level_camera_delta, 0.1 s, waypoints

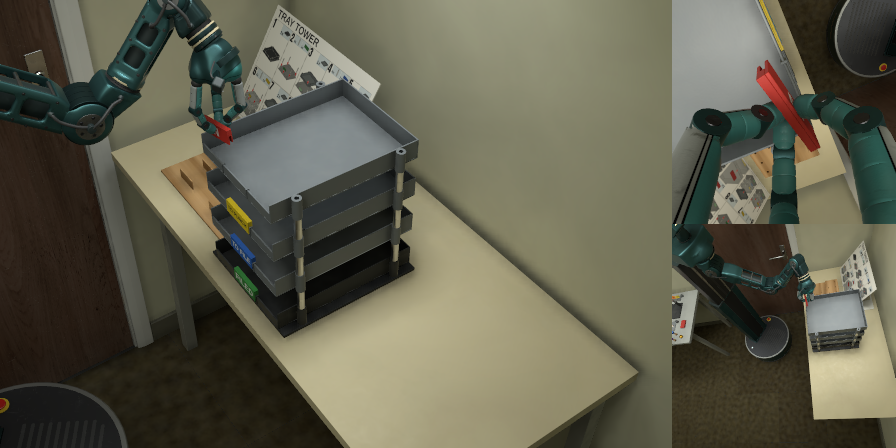R -214 972 1307, -1 99 -14, -94 4 34, 5, tips 0 -8 150, 15 9 153, -7 4 150. Base. Camera 1363, 0 68 73, 100 0 0

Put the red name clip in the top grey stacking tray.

R537531433511505505495t500511493i477487487m515491489 B500500500
